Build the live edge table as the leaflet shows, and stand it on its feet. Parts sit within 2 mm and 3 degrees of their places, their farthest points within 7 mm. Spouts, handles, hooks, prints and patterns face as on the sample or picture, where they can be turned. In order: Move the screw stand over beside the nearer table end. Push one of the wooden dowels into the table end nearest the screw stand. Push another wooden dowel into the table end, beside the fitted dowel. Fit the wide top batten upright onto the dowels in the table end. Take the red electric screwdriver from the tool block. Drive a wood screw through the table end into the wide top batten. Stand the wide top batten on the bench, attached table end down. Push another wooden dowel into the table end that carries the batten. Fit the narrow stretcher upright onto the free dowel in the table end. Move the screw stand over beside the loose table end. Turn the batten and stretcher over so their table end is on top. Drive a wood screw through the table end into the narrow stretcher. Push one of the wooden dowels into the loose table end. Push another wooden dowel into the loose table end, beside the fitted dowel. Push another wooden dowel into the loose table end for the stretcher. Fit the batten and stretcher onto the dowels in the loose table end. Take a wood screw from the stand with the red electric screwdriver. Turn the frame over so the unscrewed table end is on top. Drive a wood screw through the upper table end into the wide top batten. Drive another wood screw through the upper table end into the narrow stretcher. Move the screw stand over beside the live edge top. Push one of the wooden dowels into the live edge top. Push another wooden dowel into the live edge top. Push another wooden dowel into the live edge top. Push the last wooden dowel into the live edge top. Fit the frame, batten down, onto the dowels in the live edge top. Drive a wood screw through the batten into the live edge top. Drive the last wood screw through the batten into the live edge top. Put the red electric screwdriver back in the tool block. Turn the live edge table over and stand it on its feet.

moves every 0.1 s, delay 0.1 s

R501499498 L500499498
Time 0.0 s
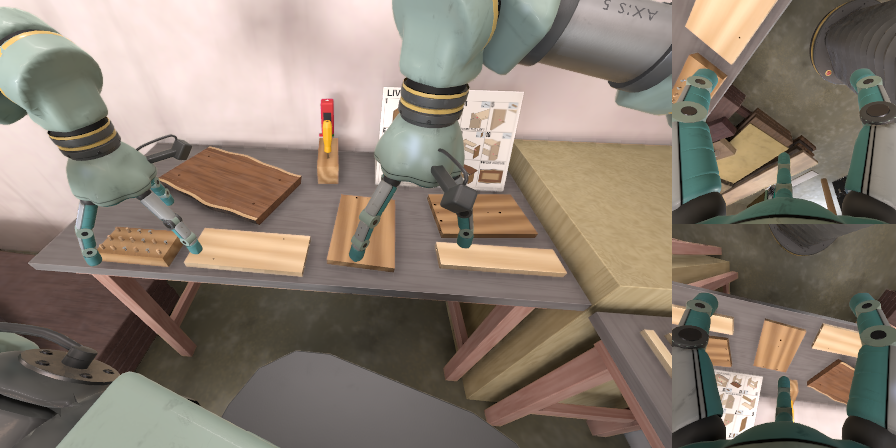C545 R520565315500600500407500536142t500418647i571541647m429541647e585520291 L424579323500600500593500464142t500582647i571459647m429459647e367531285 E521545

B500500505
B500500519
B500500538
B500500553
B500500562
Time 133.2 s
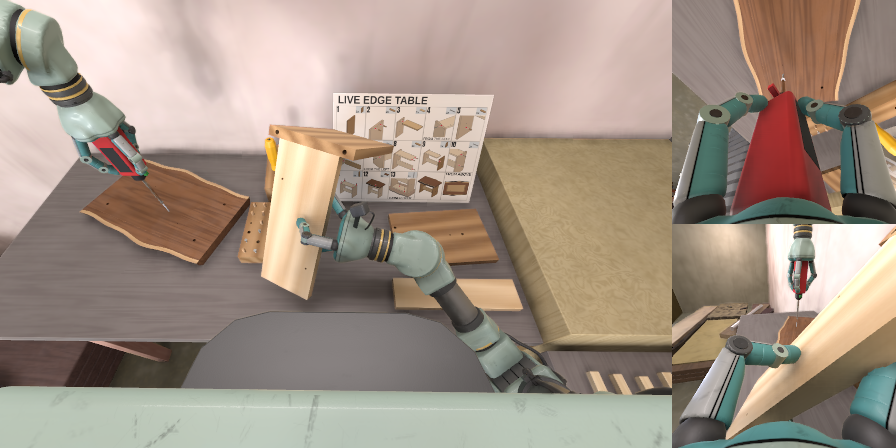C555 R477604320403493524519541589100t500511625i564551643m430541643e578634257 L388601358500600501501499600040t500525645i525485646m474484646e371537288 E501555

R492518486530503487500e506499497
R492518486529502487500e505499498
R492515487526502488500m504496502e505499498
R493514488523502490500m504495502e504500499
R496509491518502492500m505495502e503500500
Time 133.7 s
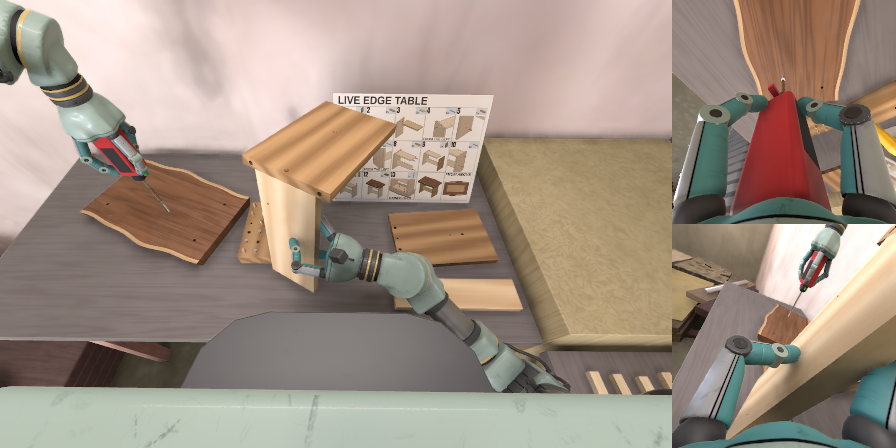C555 R473614315404499526526501596099t500511626i564550643m431541643e580634253 L388601358500600501501499600040t500525645i525485646m474484646e371537289 E501555

R498506493513501494500e502500501
R500501496508501496500i503486502m504495501e501499502
R500499498505500497500e500499503
R501497499
hold
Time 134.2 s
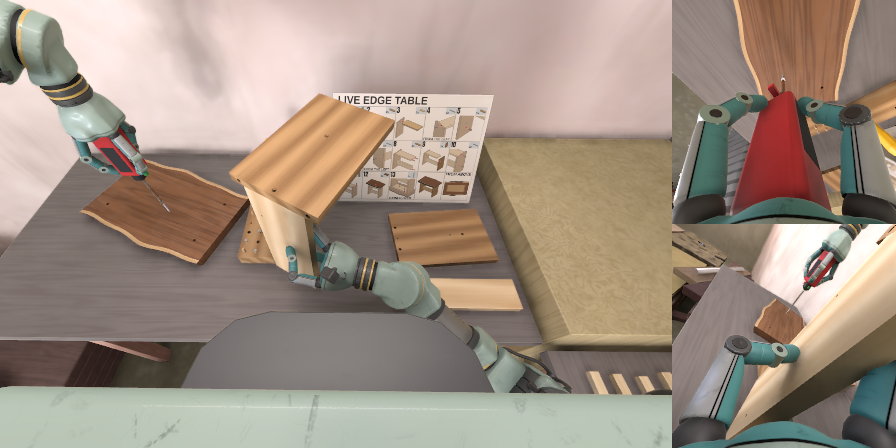C555 R472616313404501527527491596098t500510626i564549643m432540643e580634252 L388601358500600501501499600040t500525645i525485646m474484646e371537289 E501555

hold
hold
hold
R502497498
hold
R502497498
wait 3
R501500498503499499500
R501503498502498499500
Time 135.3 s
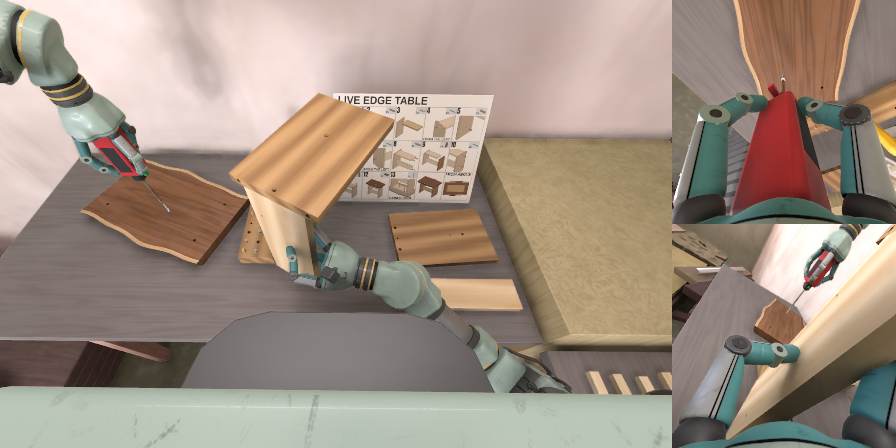C555 R472617313404501527527491596098t500510626i564549643m432540643e580634252 L388601358500600501501499600040t500525645i525485646m474484646e371537289 E501555

R501508498502496499500
R501511499502495499500
R501512499502495499500 Lt500477489
R501510499502496499500
R501507498
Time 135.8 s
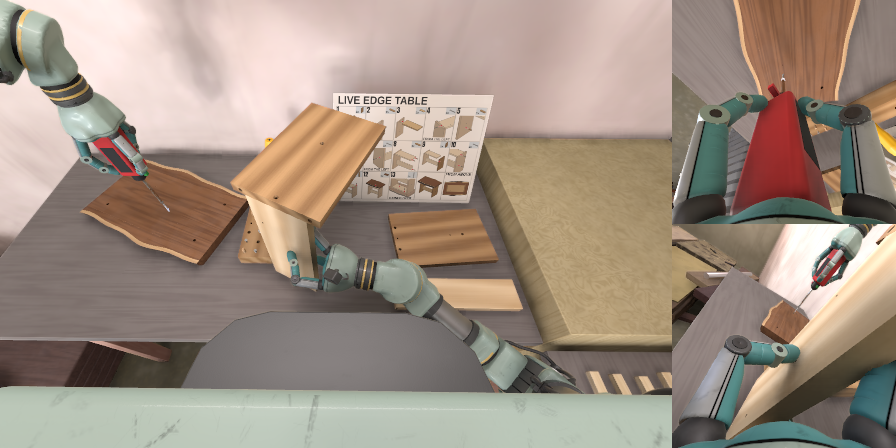C555 R472622313402501520520493598097t500510626i564549643m432540643e582632255 L388601358500600501501499600040t500525645i525485646m474484646e371537289 E501555

R500504498503499498500
R501502498
R501501498
hold
hold
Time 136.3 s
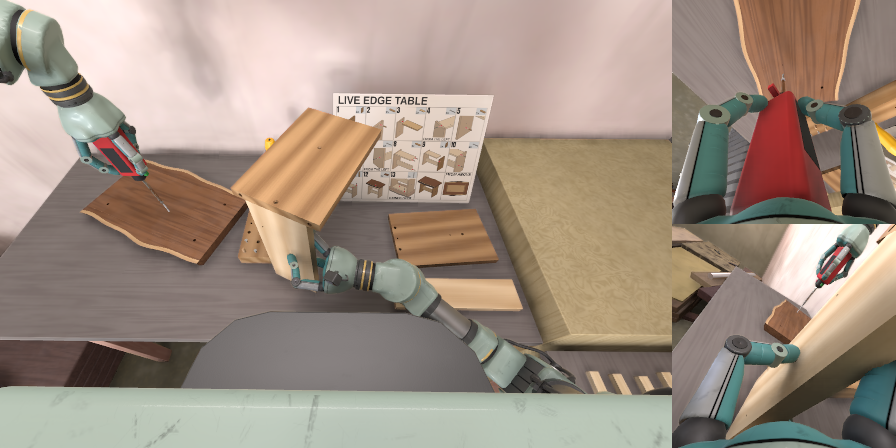C555 R471624313402501520520493598098t500510626i564549643m432540643e582632256 L388601358500600501501499600040t500525645i525485646m474484646e371537289 E501555

hold
hold
L505491497500501500500
L510483496501502500500
L518470494501503500500
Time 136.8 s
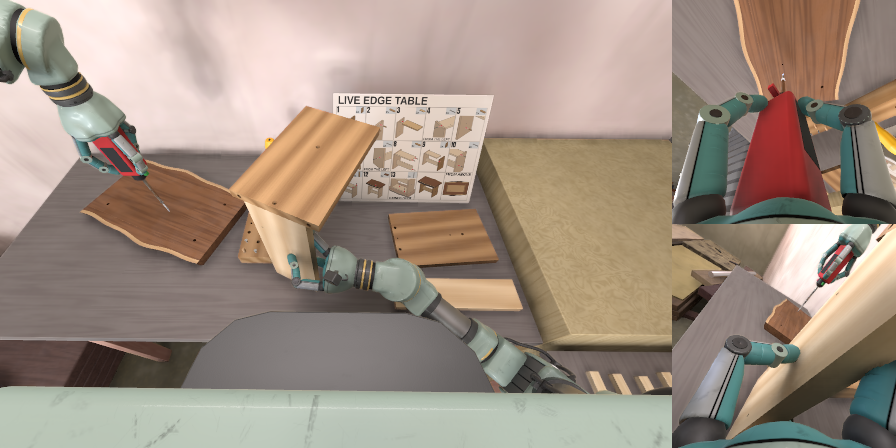C555 R471624313402502519519492598098t500510626i565548643m433541643e583632256 L390598358500600502502498600040t500525645i525485646m474484646e371536289 E501555

L525459493501504500500
L533447491500506500500
L538440490499507500500
L540436489499507500500
L540436489500507500500
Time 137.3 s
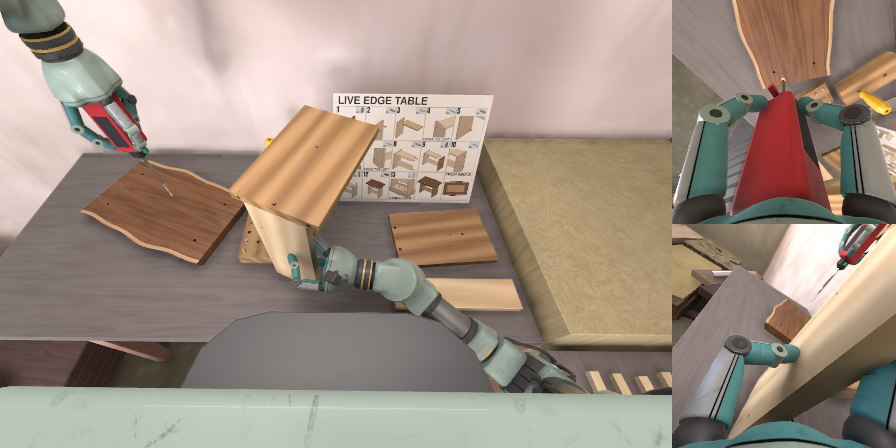C555 R471624313402502519519492598098t500510626i565548643m433541643e583632257 L404576355500600502511498599040t500525645i525485646m474484646e375524289 E501555

L540436489500507500500
L540437488500508500500
L541438488500508500500
L542441488500508500500
L546449486499509500500
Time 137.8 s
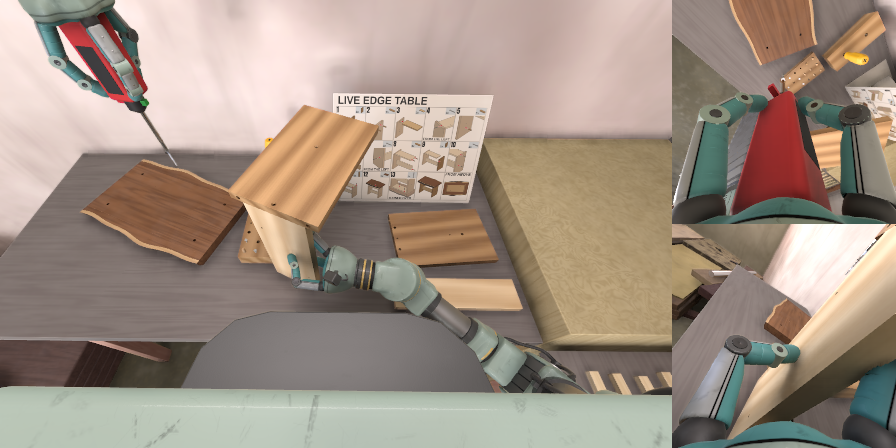C555 R471624313402503519519492598098t500510625i566548643m433541643e583632257 L423546350500600502524498597040t500525645i525485646m474484646e385507291 E501555

L551459483499511500500
L558473480500514500500
L563484477500517500500
L567493473500520500500i452516466
L567496470500523499500
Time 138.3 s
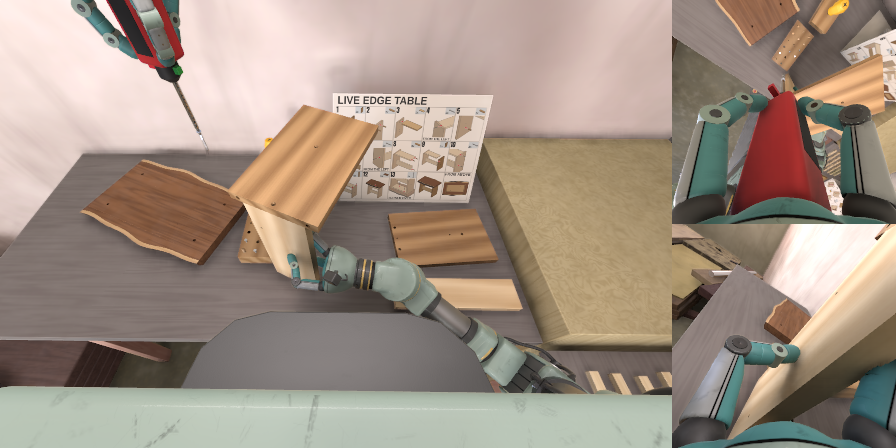C555 R471624313402503519519492598098t500510625i566548643m433542643e582632257 L451537340500600501548499587040t500525645i524485646m474484646e397498296 E501555

L562498465500526499500
L554498461500529499500
L541498461500529499500
L530498464500528499500
L517498471499522499500
